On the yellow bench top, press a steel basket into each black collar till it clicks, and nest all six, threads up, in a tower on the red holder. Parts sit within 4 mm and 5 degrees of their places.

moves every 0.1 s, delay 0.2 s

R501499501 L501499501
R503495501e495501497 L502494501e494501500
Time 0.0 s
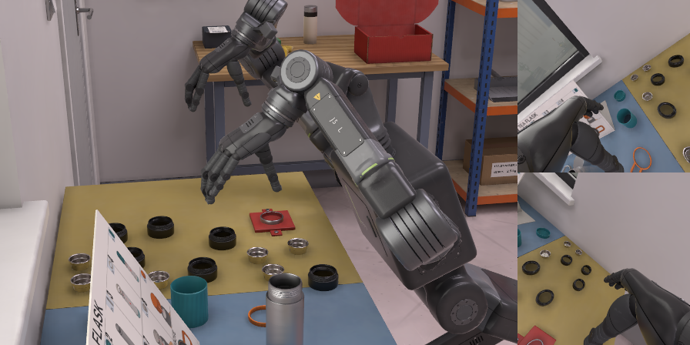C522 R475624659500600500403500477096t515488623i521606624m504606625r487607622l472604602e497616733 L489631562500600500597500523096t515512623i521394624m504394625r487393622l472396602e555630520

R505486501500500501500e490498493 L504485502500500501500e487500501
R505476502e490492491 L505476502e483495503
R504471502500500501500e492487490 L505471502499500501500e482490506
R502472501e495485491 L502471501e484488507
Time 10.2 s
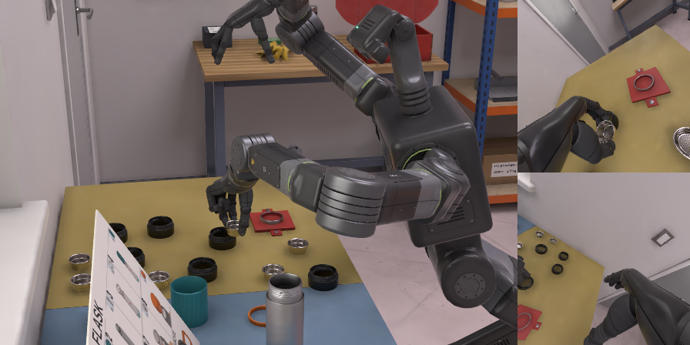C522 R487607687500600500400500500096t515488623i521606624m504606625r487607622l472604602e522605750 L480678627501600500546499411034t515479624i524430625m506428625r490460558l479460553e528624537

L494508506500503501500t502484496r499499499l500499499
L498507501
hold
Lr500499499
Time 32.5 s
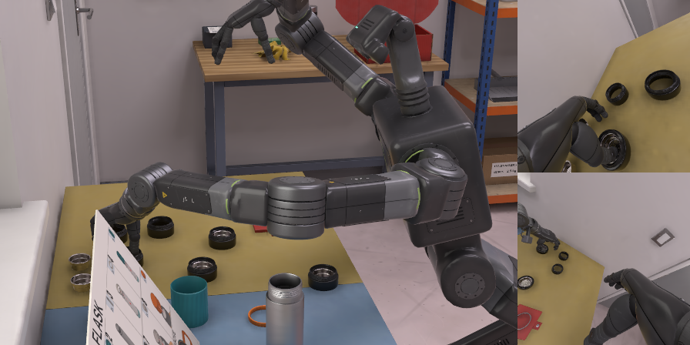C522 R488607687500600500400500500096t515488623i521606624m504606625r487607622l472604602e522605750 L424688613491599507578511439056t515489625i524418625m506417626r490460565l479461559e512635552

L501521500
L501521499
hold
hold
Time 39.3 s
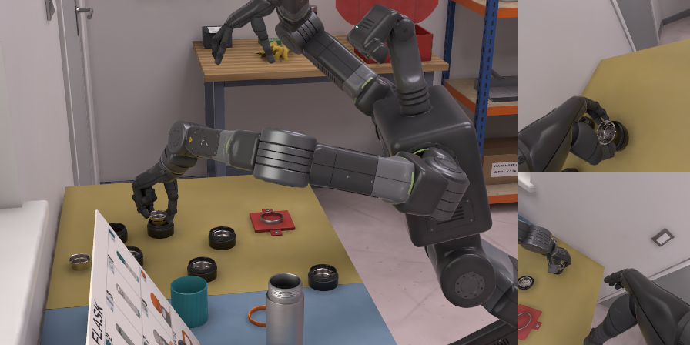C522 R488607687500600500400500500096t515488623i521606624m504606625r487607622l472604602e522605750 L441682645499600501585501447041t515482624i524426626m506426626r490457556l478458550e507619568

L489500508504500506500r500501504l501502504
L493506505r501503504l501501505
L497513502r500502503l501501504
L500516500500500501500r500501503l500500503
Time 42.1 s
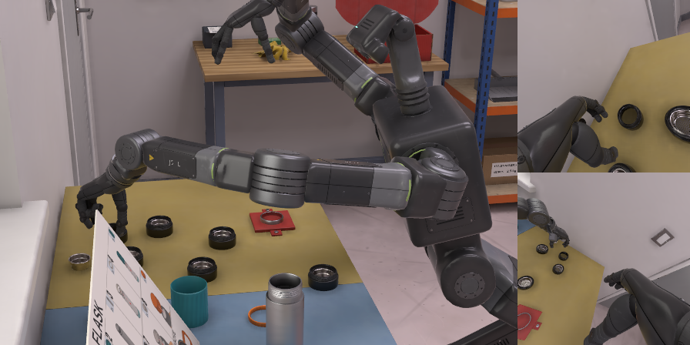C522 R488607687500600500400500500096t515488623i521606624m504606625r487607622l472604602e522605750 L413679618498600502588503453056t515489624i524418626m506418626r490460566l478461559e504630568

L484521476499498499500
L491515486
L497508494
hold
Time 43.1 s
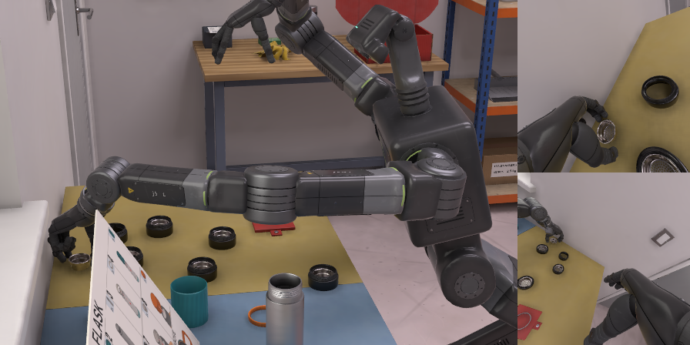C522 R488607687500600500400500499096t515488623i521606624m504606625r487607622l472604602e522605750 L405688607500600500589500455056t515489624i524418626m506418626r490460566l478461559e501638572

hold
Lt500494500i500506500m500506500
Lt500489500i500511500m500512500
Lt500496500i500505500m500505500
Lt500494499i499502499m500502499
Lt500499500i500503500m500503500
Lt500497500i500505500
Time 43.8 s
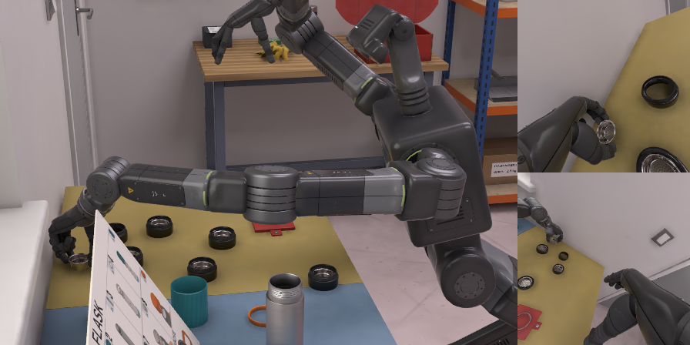C522 R488607687500600500400500500096t515488623i521606624m504606625r487607622l472604602e522605750 L405688607500600500589500455040t515481624i524426626m506427626r490460566l478461559e501638572

Lt500502500
Lt500495499i499500499m500501499
L502499500t501487498i499502499m500503498r500500498l501499498
Lt501480496i499505499m500505498r500500497
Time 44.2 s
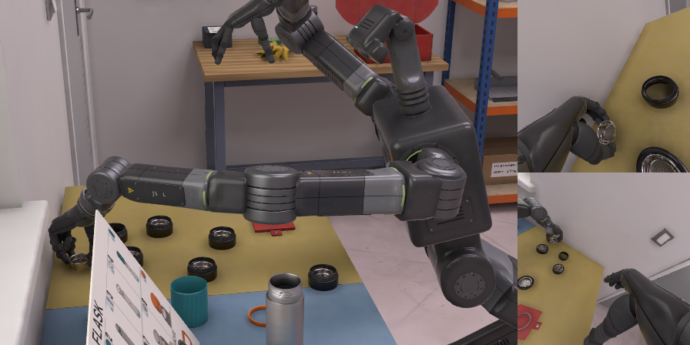C522 R488607687500600500400500500096t515488623i521606624m504606625r487607622l472604602e522605750 L405688607500600500589500455038t515482624i524429626m506429626r490460566l478461559e501638572

L503495503500501500500t501483497i499507499m500507498l501499497
L505489509500502500500i499510499m500509498r500500497
L509482520500505500500t501485497i499510498m500510497r500500497l500500498
L515476532500509500500l500500498
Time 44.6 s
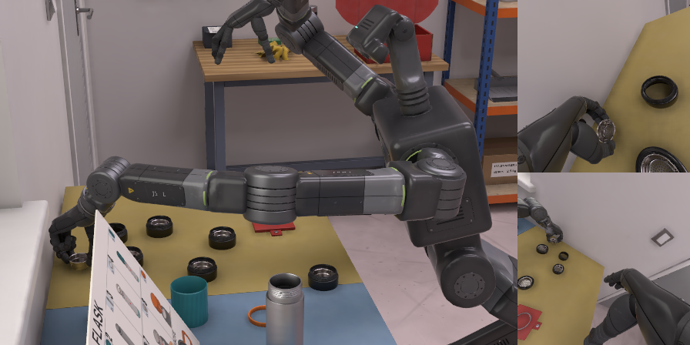C522 R488607687500600500400500500096t515488623i521606624m504606625r487607622l472604602e522605750 L406687607500600500589500454035t515477624i524427625m506427625r490460563l479460556e501637572

L519476543500513500500t501484496m500508497r500500497l500500498
L521482549500515500500e498489514
L520492546500513500500t501483496m500508498r500499497l500499498
L517501537500511500500
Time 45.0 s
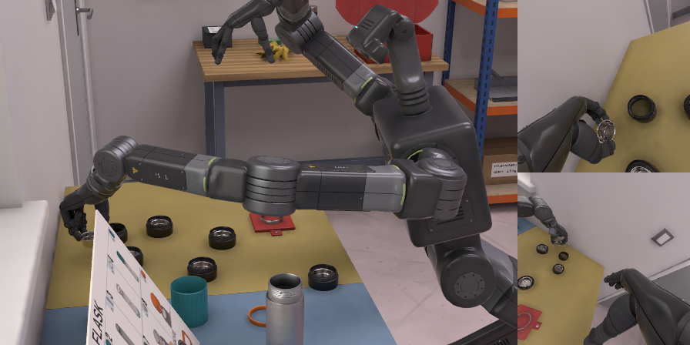C522 R488607687500600500400500499096t515488623i521606624m504606625r487607622l472604602e522605750 L412679622500600500582500442035t515478624i524428625m506429625r490460560l479460554e501632575

L512507525500508500500
L507508513r500499498l500499498
L503505504
L502502501
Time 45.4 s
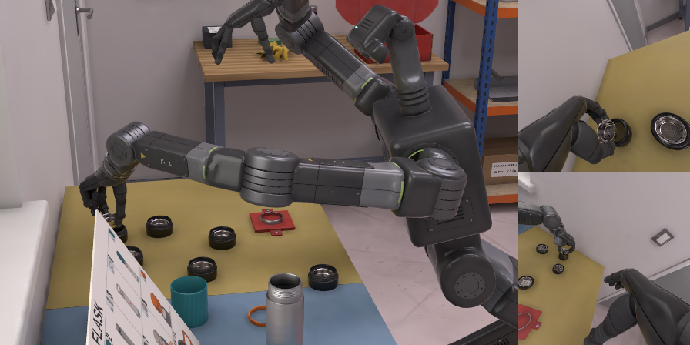C522 R488607687500600500400500500096t515488623i521606624m504606625r487607622l472604602e522605750 L417679635500600500573500432035t515478624i524428625m506429625r490459558l478459552e501632577

Lr499498499
hold
hold
hold
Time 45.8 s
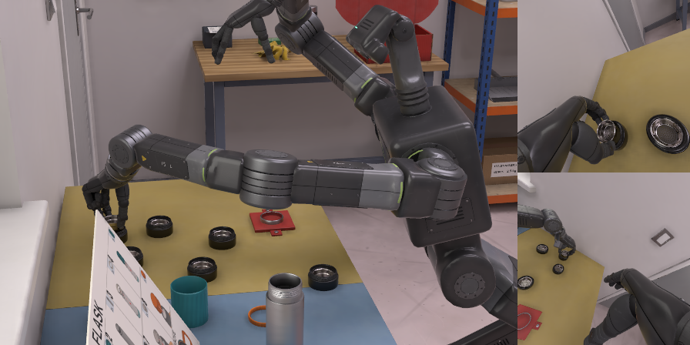C522 R488607687500600500400500499096t515488623i521606624m504606625r487607622l472604602e522605750 L418681636500600500573500431035t515478624i524428625m506429625r490457556l478458551e500633578

hold
L501498498
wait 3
L501500500t500491498i500504499m500504499
L500501500t499500500i500501500m500501500
L500502500t500501500i500499500m500499500
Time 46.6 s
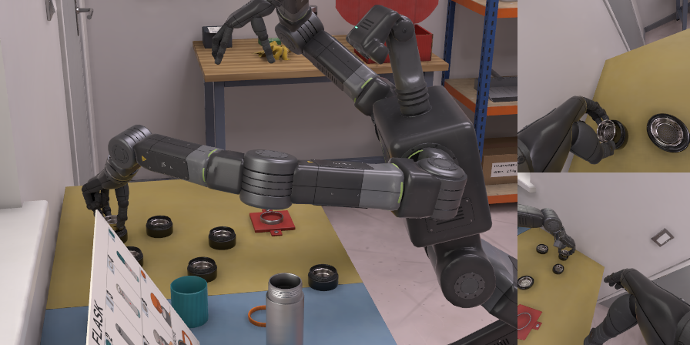C522 R488607687500600500400500499096t515488623i521606624m504606625r487607622l472604602e522605750 L418681636500600500573500431035t515478624i524428625m506429625r490457556l478458551e500633577

L501501500t500501500i500498500m500498500
L501499500t500501500i500497500m500497500
L500497501501500501500t500502500i500497500m500497500
L496495506503501503500t500508500i500492500m500492500r500502504l500501503
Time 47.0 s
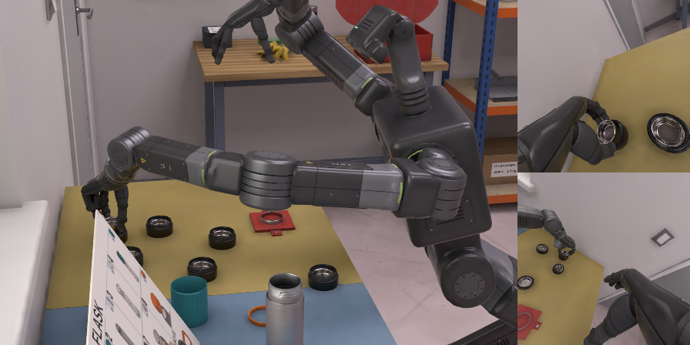C522 R488607687500600500400500500096t515488623i521606624m504606625r487607622l472604602e522605750 L417682636500600500573500431039t515481624i524426625m506427625r490457556l478458551e500634578

L491495510504500504500
L489497512505500505500r500502507l501502506
L490500511504500505500r500500504l500501504
L495507507503500503500r500500504l500500503
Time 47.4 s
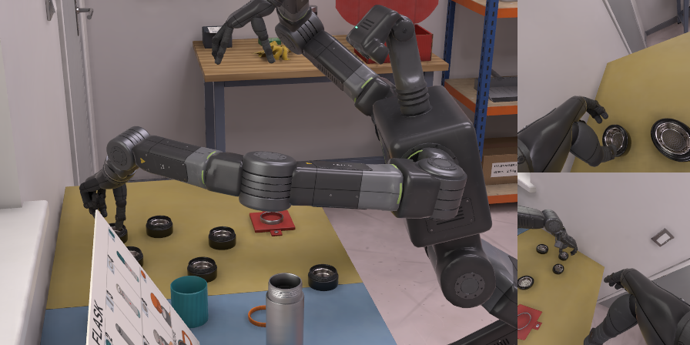C522 R488607687500600500400500500096t515488623i521606624m504606625r487607622l472604602e522605750 L415681638497600503572505431051t515486624i524420625m506420625r490459558l478459553e500635579

L499512503l500500502
L500516499r500500502
L501517499r500500502
L501516499l501500501
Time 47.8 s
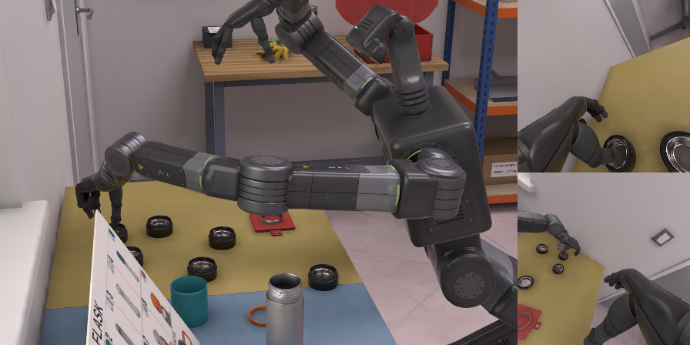C522 R488607687500600500400500500096t515488623i521606624m504606625r487607622l472604602e522605750 L412684642493599507572511431055t515489624i524418625m506418625r490459564l478460558e499639581

L502515499r500501501e499506501
L502517499r500501501
L501520500l500501501
L500521500
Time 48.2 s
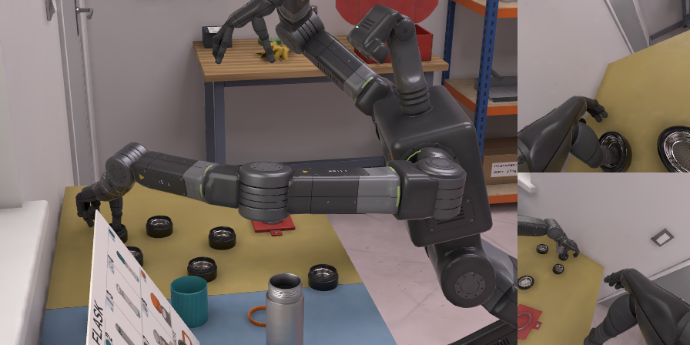C522 R488607687500600500400500499096t515488623i521606624m504606625r487607622l472604602e522605750 L412688642492599508572511431055t515488624i524418625m506418625r490459565l479460559e499641581

Lt501501501
hold
Lt502501502
L500518499
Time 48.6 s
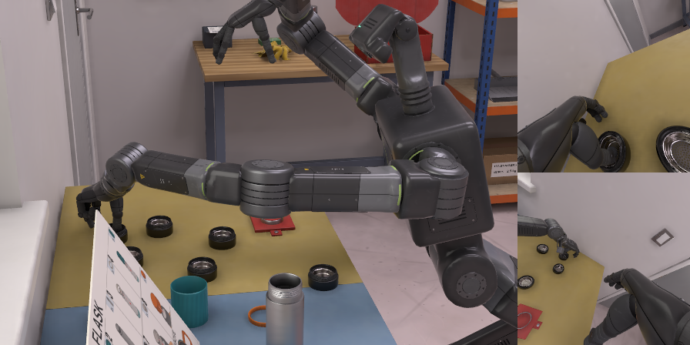C522 R488607687500600500400500499096t515488623i521606624m504606625r487607622l472604602e522605750 L412688642493600507572510432055t514488623i524418625m506418625r490460566l478461560e498641583

L500510499
L500500499t502502502
L501492499
L502484498
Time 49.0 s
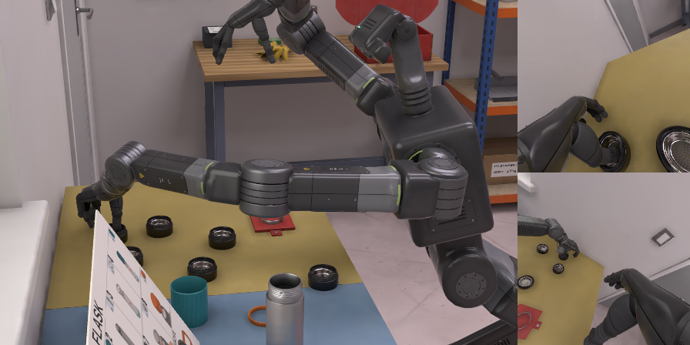C522 R488607687500600500400500500096t515488623i521606624m504606625r487607622l472604602e522605750 L412688642494600506572509431054t514488625i524418625m506418625r490460566l478461560e498640583

L508476494500500500500t501501500
L513474490497500497500t499499499
L515485487495500495500
L514497488495500495500t499499499
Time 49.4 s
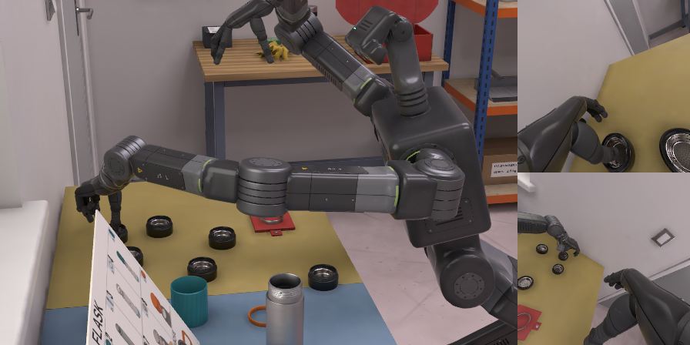C522 R487607687500600500400500499096t515488623i521606624m504606625r487607622l472604602e522605750 L412683641494600506572509431056t516490626i524418625m506418625r490460566l478461560e499638581

L509504492497500497500e501496497
L504504496
hold
hold
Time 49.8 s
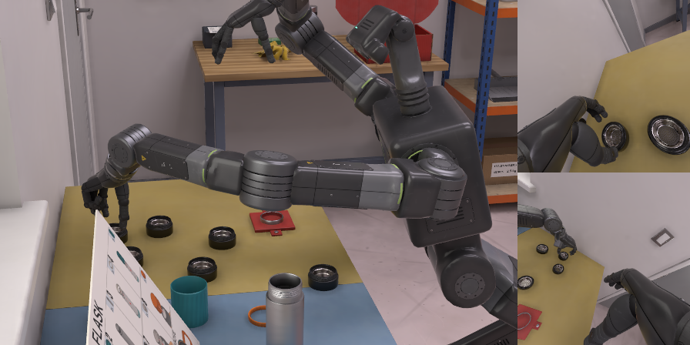C522 R488607687500600500400500499096t515488623i521606624m504606625r487607622l472604602e522605750 L418681636500600500572500431055t515488625i524418625m506418625r490460566l478461560e500634578

hold
L501502500t500503500i500497500m500497500
L501505500t500508500i500492500m500491500
L501508500
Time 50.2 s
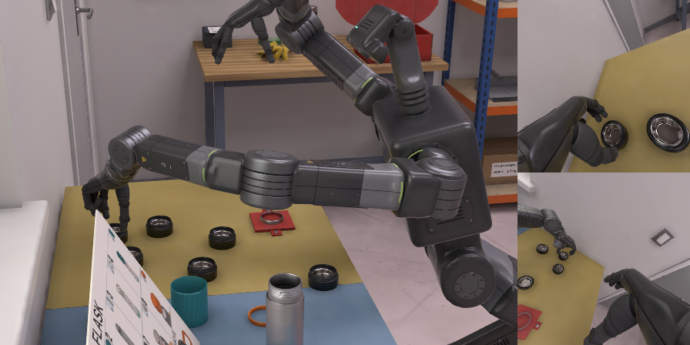C522 R488607687500600500400500499096t515488623i521606624m504606625r487607622l472604602e522605750 L418681636500600500572500431056t515489625i524417625m506418625r490460566l478461560e501633577

L502509499
L502510499
L501510499
L501509499
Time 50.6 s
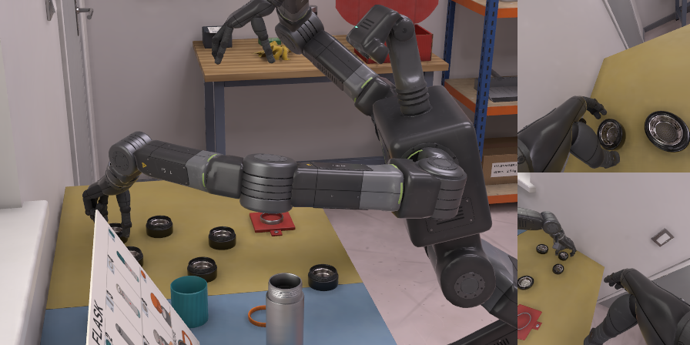C522 R488607687500600500400500500096t515488623i521606624m504606625r487607622l472604602e522605750 L418685636500600500572500431071t515496625i524410625m506409625r490460566l478461560e500635577

L501507500
hold
hold
hold
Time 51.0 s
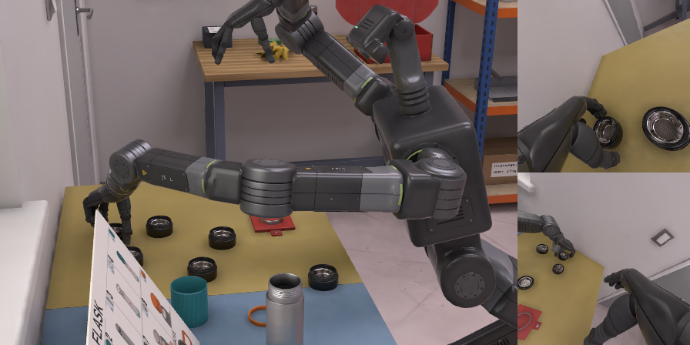C522 R488607687500600500400500500096t515488623i521606624m504606625r487607622l472604602e522605750 L418689636500600500572500431071t515496625i524410625m506409625r490460566l478461560e500637577

Lt500496500i500506500m500505500
Lt500490500i500512500m500511500
Lt500489500i500512500m500512500
Lt500491500i500505500m500505500
Lt500501500
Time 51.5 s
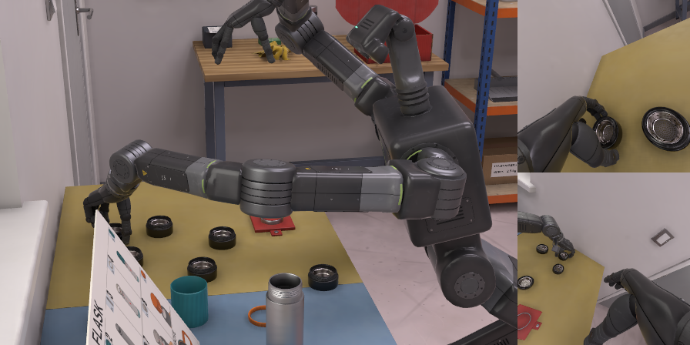C522 R488607687500600500400500499096t515488623i521606624m504606625r487607622l472604602e522605750 L418689636500600500572500431058t515491625i524418625m506417626r490460566l478461560e500637577

Lt501489499i499506500m500505499r500500499l501499499
Lt501478496i498512498m500511497r500500497l501500497
Lt502468493i498516497m500515496
L504495500r500500497l501500497
L509486501500501500500t502468493i499519497m500517496r500500497l501499497
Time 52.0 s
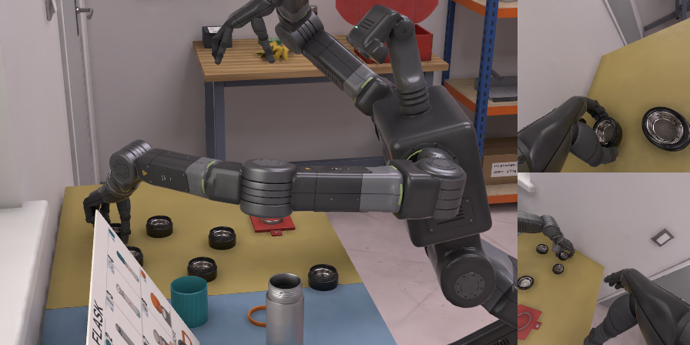C522 R488607687500600500400500500096t515488623i521606624m504606625r487607622l472604602e522605750 L418689636500600500572500431052t515488624i524421625m506420625r490460564l479461558e500637577

L518477503t502470493i498518497m500516496
L529472506500502500500t502472494i498517497m500515496r500500497l500500498e509477484
L540477508500503500500t502475495i498514498m500512497r500499497l500500498
L549486511500503500500t501478497i499512499m500511498l500500498
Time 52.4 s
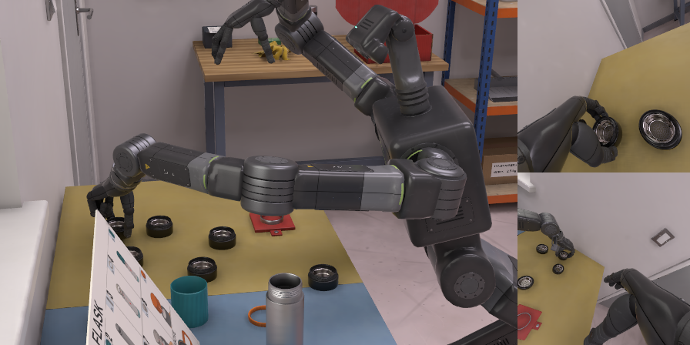C522 R488607687500600500400500499096t515488623i521606624m504606625r487607622l472604602e522605750 L421684637500600500572500430051t515487624i524422625m506421625r490460561l479460555e501634574

L554496512500503499500t501480497m500510498r500499497l500499498e514484477
L557498513500504499500t501482498i499511499m500509499e513484481
L557499513500504499500t501483498i499510499m500508499r500499498l500499499e513486483
L557499513500504499500t501484498l500499499e512487486
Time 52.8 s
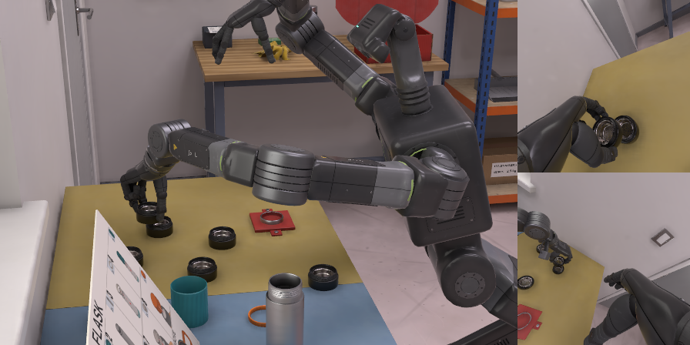C522 R488607687500600500400500500096t515488623i521606624m504606625r487607622l472604602e522605750 L443678642500600500568500427052t515488624i524422626m506421625r490459558l479460552e509623562

L557497514500504500500t501483498i499509499r500499499e511486491
L558499513500504500500t501482498m500508498r499498499e509488494
L556500513500504499500e508487497
L556499513500504499500t501481498i498510499m500509498e507487498
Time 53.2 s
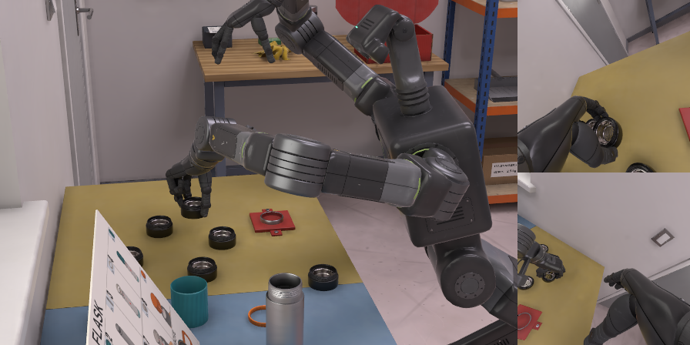C522 R488607687500600500400500500096t515488623i521606624m504606625r487607622l472604602e522605750 L466678647499600500564500423052t515488624i524422626m506421626r490458556l478459551e514617557

L555500513500504499500e505488501
L553499512500504500500e503490505
L545503510500504500500t502480497i499511498e501492506
L535509508
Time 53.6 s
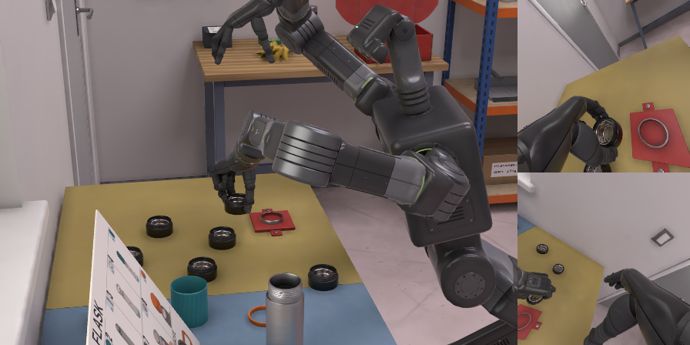C522 R488607687500600500400500499096t515488623i521606624m504606625r487607622l472604602e522605750 L489678653500600500560500420052t515488624i524422626m506421626r490457556l478459551e516611557

L523512505500501499500t502479497
L513512503500501499500
L506509501t501478497m500510498
hold
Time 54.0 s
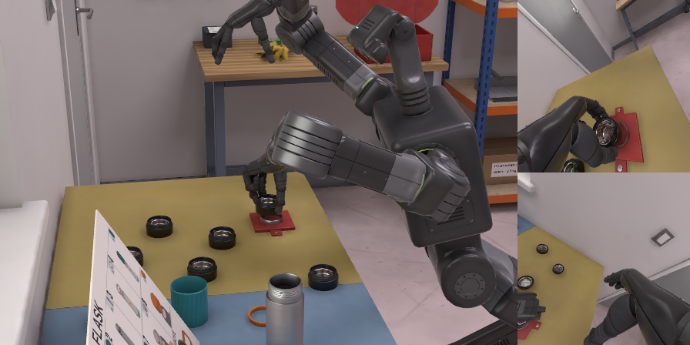C522 R488607687500600500400500500096t515488623i521606624m504606625r487607622l472604602e522605750 L501681656500600500558500418052t515488624i524422626m506421626r490457556l478459551e516611559

hold
hold
L500500500
L500501500
L500503500
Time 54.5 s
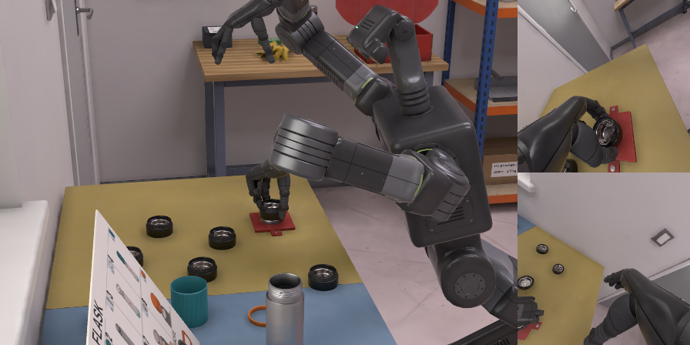C522 R488607687500600500400500499096t515488623i521606624m504606625r487607622l472604602e522605750 L503684656500600500557500418052t515488624i524422625m506421626r490457556l478459551e514612560

L500504500
hold
L501501500
hold
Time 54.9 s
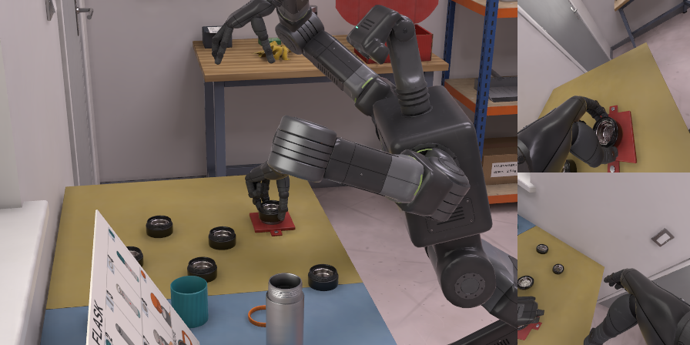C522 R488607687500600500400500499096t515488623i521606624m504606625r487607622l472604602e522605750 L502685656500600500557500418052t515488624i524422625m506421626r490457556l478459551e514613560

hold
L502501499t501484498i499509499m500507498
L502503500t500495500i500503500m500503500
L501503500t500501500i500499500m500499500
